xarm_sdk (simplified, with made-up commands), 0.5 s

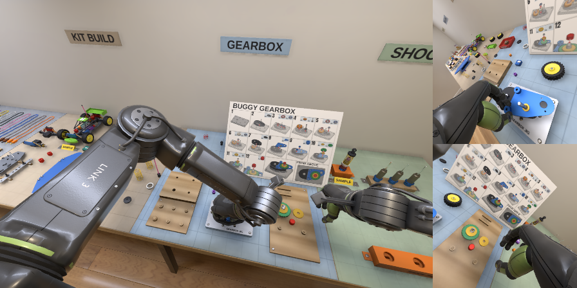R 456 -234 114, -1 0 -100, 100 0 -1, 30, tips 15 25 124, 24 69 126, 6 69 125, -10 40 66, -21 39 59. L 412 39 66, -1 -1 -100, -53 -85 2, 9, tips 16 -35 124, 23 -58 125, 6 -59 125, -10 -43 56, -22 -42 51. Base. Camera 107 14 627, 74 16 -65, 21 -98 0
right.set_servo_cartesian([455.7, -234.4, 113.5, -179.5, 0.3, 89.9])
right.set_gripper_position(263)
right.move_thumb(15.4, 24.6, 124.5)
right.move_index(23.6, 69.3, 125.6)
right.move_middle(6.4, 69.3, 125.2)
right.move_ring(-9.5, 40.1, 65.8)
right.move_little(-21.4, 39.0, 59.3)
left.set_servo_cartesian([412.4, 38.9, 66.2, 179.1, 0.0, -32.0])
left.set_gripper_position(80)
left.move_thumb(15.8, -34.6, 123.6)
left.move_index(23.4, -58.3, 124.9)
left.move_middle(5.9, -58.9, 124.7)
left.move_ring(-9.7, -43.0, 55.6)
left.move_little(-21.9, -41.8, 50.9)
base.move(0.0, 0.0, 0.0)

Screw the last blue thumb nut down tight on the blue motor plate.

right.set_servo_cartesian([455.8, -233.7, 113.8, -179.5, 0.3, 89.9])
right.set_gripper_position(266)
right.move_thumb(15.7, 24.3, 124.3)
right.move_index(23.7, 69.3, 125.6)
right.move_middle(6.5, 69.0, 125.6)
right.move_ring(-9.6, 40.2, 65.4)
right.move_little(-21.2, 39.1, 58.9)
left.set_servo_cartesian([410.4, 39.3, 66.7, 179.7, -0.4, -95.4])
left.set_gripper_position(0)
left.move_thumb(13.6, -45.6, 119.6)
left.move_index(22.1, -52.6, 122.8)
left.move_middle(5.8, -53.3, 122.4)
left.move_ring(-9.8, -42.8, 55.6)
left.move_little(-21.3, -41.1, 50.8)
base.move(-0.1, 0.0, 0.0)
